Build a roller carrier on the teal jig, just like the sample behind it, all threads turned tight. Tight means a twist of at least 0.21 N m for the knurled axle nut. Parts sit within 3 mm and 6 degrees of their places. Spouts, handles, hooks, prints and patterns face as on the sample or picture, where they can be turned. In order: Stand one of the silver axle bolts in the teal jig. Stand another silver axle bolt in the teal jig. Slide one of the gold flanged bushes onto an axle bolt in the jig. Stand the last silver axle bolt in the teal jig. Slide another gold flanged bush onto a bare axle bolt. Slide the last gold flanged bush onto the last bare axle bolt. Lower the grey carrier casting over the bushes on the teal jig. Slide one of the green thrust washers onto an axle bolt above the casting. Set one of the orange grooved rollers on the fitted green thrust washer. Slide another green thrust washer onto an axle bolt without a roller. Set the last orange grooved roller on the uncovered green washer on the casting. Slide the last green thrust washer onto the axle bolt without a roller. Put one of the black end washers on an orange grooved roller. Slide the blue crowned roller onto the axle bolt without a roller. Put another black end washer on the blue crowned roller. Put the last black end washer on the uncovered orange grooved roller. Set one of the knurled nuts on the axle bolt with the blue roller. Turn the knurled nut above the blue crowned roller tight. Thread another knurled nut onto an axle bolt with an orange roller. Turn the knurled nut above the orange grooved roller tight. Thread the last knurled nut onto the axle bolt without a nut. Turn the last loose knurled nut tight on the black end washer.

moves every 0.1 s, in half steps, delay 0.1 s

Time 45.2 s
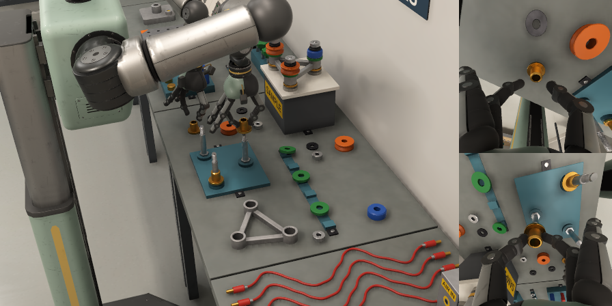C535 R497734625500600500401500486020t500479644i523588641m500517646r477589640e513632559 L458756678491599491571500430037t500528645i523401633m500473647r477401633e425651736

R498510497
R498512497
R499514498
R499520498
R498524497
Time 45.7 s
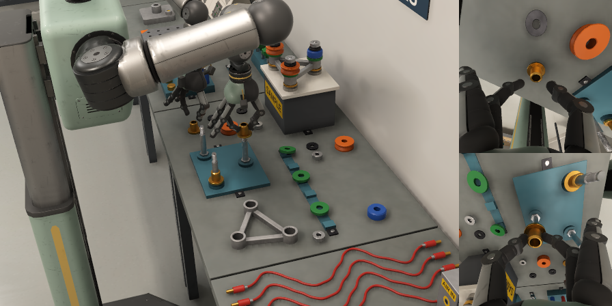C535 R497738625500600500401500486020t500479644i523588641m500517646r477589640e513635560 L458756678491599491571500430037t500528645i523401633m500473647r477401633e425651736

R498522497
R498518497 L498500497
R499524498 L497512495
R499534498 L497524495t500498500m500502500
R499542498 L498534497t500495500m500505500
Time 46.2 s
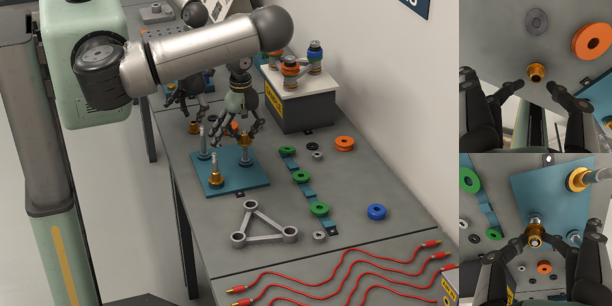C535 R497746625500600500401500486020t500479644i523588641m500517646r477589640e513639561 L457758677491599491571500430037t500528645i523401633m500473647r477401633e425651736

R499546498 L498536497m500506500
R499542498 L499526496t500495500m500505500
R498534497 L499512498t500495500m500506500
R498524497 L499504498t500495500m500506500
R499514498t500508497i500501500m500487495 Lt500495500m500506500
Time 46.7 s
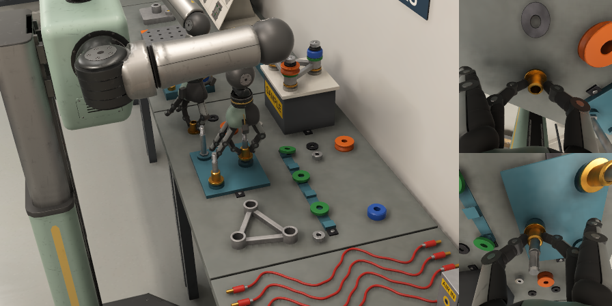C535 R497757625500600500401500486020t500479644i523588641m500517646r477589640e514647563 L458765677491599491571500430024t500522645i523401633m500481647r477401633e428655735

R498506497t500503499m500496499 Lt500497499i500496497m500505498r500496497
R498502497t500499500m500501500 Lt500493497i500499499m500512495r500499499
L498496497t500489495i500503502m500518492r500503502
Rt500499500 L498488497i500506505r500506505
Rt500499500m500501500 L499472498t500488496i500506505m500518493r500506505
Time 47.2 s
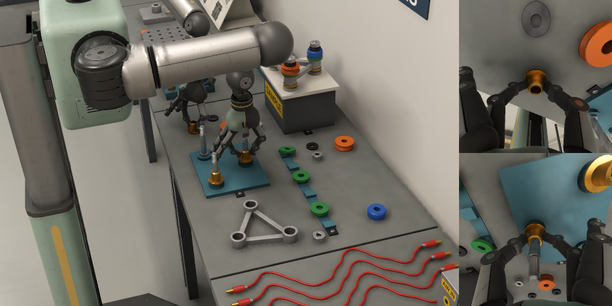C535 R497759625500600500401500486023t500478645i523588640m500519647r477589640e514649563 L457765677491599491571500430020t500520644i523402633m500482646r477402633e428655735

Rt500497500m500503500 L501454497i500506505r500506505
R498496497t500493500i500504498m500508500r500504497 L500426493t500492498i500506504m500513496r500506504
R498492497t500499500i500508495m500501500r500507495 L500406486t500491497m500515494
R498476497500502500500t500502500i500510492r500507494e500480500 L503400472t500490497i500503502m500517494r500503502e508450495
R498458494500506500500r500507494 L507406455t500488496i500505503m500518493r500505503e530446488
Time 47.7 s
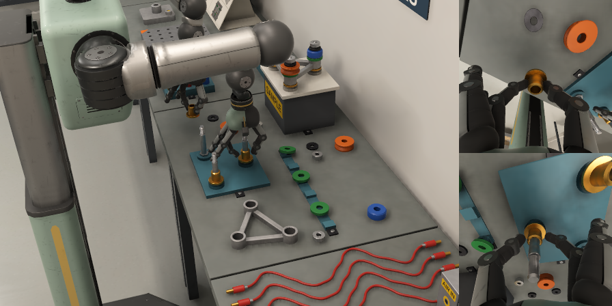C535 R497758625500600500401500486031t500474645i523594637m500523647r477594637e514649563 L458747675492599491571500430020t500520645i523410639m500482647r477410639e424649736

R501436483500510500500i500507494 L513422432
R497424466500512500500i500508493r500504497 L518442414i500503502r500503502
R497434440500512500500i500507494 L520460403i500503501r500503501
R496456417501512502500i500504496r500505496 L522474398
R494478403500512500500i500504496r500504496 L521488396e600480426
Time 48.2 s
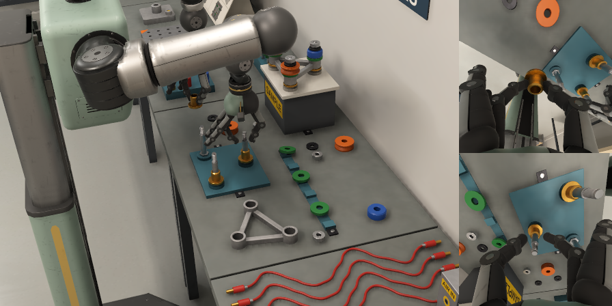C535 R497742616500600500400500496026t500477645i523599632m500521647r477597634e515638554 L463731655492599492571500430020t500520645i523416643m500482647r477416643e442637727

R493492397500512500500r500504496 L519498401i500504502r500504502
R492504396500512500500i500504496r500504496e498498406 L514510429
R493510397500512500500r500502498e493502405 L505520461i500505502r500505502
R492516400498512501500e488510405 L500516486
R492520400498514501500e482516402 L499508498
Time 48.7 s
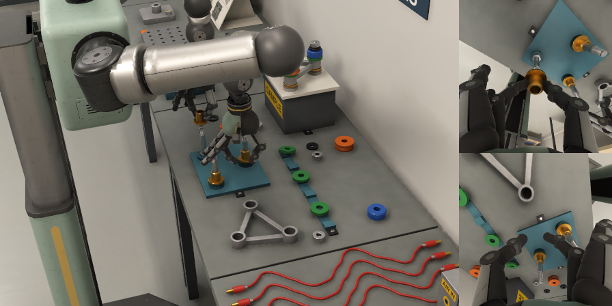C535 R496741588500600501400500508026t500477645i523599633m500521647r477597634e515636528 L467733636491599492571501430020t500520645i523421645m500482647r477421645e463636710

R492522403500512500500i500504496r500506495
R493528402500512500500
R495538408498512501500r500506494
R494546418497514499500r500503497
R497546447499514498500i500504496
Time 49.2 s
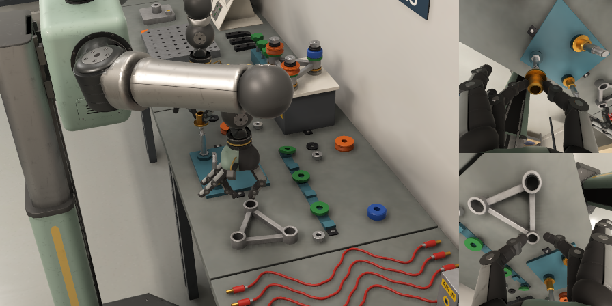C535 R494750562499600500402499520026t500477645i523598633m500521647r477601631e508643500 L467734636492599492571500430020t500520645i523423645m500482647r477423645e463637710

R496542476500512500500r500503497e493524486
R498526494
R498510501
Ri500504496
hold
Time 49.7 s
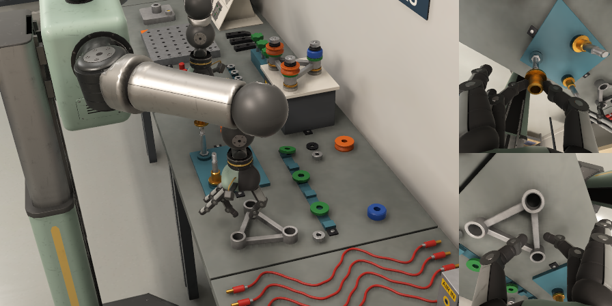C535 R494758557500600500404500526026t500477645i523598633m500521647r477600631e505648494 L467734637492599492571500430020t500520645i523423645m500482647r477423645e463637710

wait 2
Ri500504496
hold
R498498504
L497500502
Ri500504496
hold
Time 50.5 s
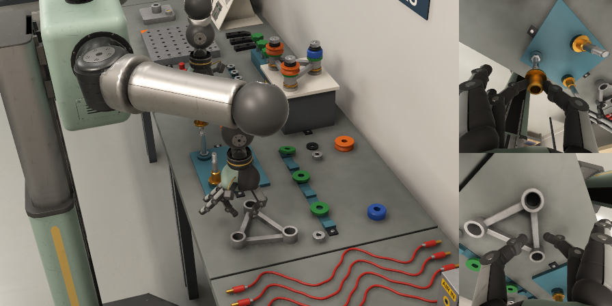C535 R494758557500600500403500526026t500477645i523597634m500521647r477600631e505648494 L467734637492599492571500430020t500520645i523423645m500482647r477423645e463637710

hold
L498502501
Ri500504497 L498506501
L497508499
L497510499
R498498501i500504496 L498514501
